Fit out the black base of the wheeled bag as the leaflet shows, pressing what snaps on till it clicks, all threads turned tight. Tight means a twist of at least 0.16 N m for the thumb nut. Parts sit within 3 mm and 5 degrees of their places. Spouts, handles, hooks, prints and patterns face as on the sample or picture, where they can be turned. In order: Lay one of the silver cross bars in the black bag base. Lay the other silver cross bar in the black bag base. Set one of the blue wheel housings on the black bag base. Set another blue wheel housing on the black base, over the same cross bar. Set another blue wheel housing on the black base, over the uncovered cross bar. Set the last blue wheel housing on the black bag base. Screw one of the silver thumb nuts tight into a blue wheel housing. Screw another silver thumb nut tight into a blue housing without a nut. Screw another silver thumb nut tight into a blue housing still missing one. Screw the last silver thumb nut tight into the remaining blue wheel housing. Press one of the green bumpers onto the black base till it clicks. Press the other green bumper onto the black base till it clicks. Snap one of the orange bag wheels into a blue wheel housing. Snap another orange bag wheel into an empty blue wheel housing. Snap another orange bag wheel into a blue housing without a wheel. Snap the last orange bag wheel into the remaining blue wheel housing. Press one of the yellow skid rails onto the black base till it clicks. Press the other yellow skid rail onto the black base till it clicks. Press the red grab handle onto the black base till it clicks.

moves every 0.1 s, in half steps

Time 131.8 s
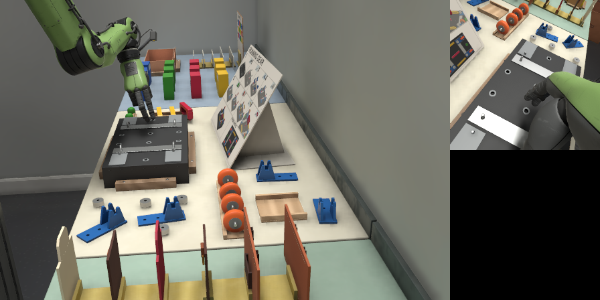C523 R447613591520594526511524404096t515488623i523606624m506606626r490540566e419561533

R523492484503498493500t500516501i500488501m500488499
R549492465502498487500t500514501i500487500m500488500
R573490450498498482500t499512500i500489500m500487501
R586488442496498479500t499513500i500488500m500488500
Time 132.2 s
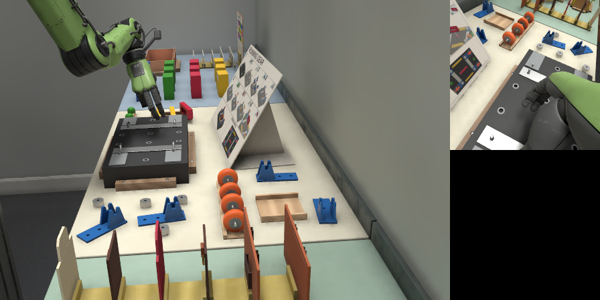C523 R456612585528592527515524404070t515506625i523589625m506591625r490540566e425560526

R591484442495498477500t500512500i500488500m500488500
R589478443495496477500t500504500i500490500m500489500
R589472443494496475500t500502500i500495500m500495500
R589466443494494475500t500502500i500498500m500496500
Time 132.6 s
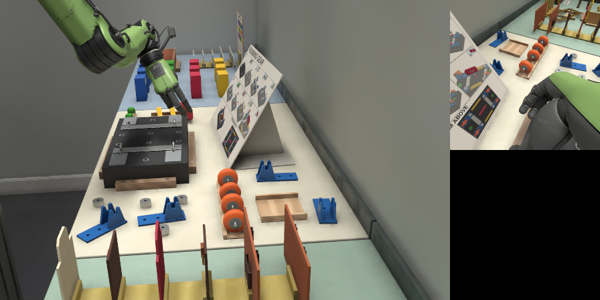C523 R476607572543587525521517404046t515515625i523576625m506577625r490540566e437555515

R587460447493490476500t500500499i500499500m500499500
R583454451493488476500t501507499i500495499m500495499r500500499
R575452458493488476500t500503500i500498500m500498500r500499500
R558460472496490482500t500500501i500501500m500501500r500500501
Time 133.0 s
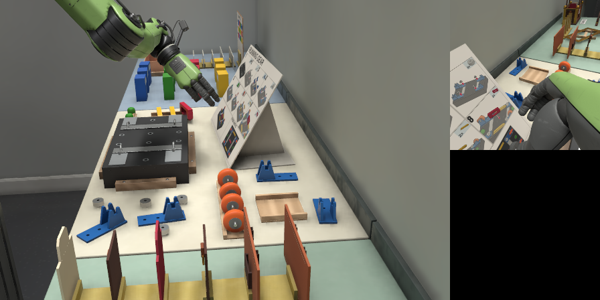C523 R494598562556579524531508405038t515520624i523573625m506574625r490540565e448545505

R538472481497494488500r500500501
R518484491t500499500
R505492497499500498500
hold
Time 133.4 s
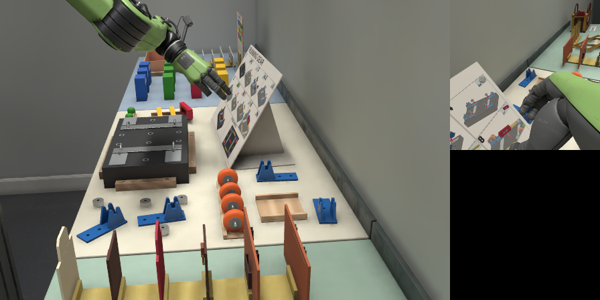C523 R499594560560576525534504406042t515518624i523575625m506576625r490540566e452541503

hold
B500500499
B500500489
B500500472
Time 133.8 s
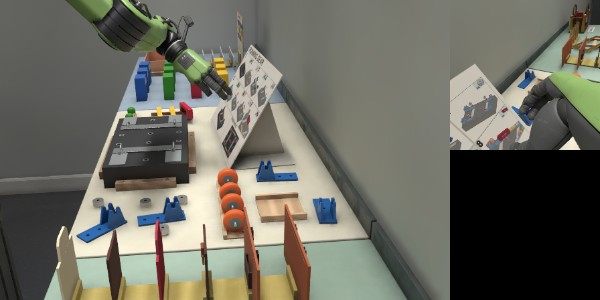C523 R500594557560576523532504405042t515518624i523575625m506576625r490540566e452541502

R501500497500500500500 B500500454
B500500444
B500500444
R499500498 B500500453
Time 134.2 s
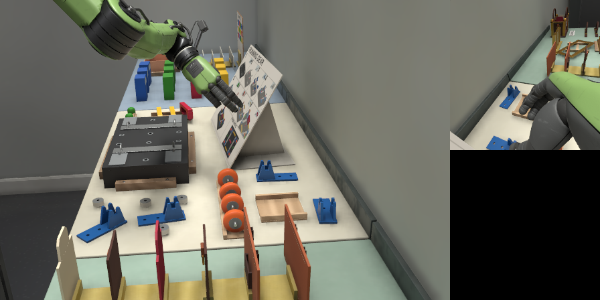C523 R507594535563576515518504402042t515518624i523575625m506576625r490540566e451541486

R498500501 B500500471
hold
R498498504
hold
